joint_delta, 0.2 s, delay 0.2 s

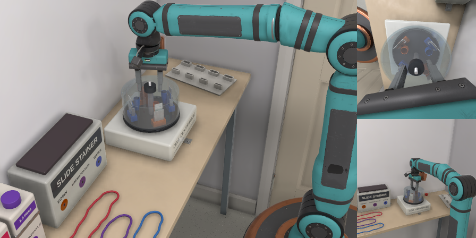R joints 13 -1 99 0 82 73, 629 -128 181, 0 0 -100, 100 7 0, 52. Camera 343 1014 943, 14 -79 -60, -99 -17 0

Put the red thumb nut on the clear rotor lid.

R500500495500505502500
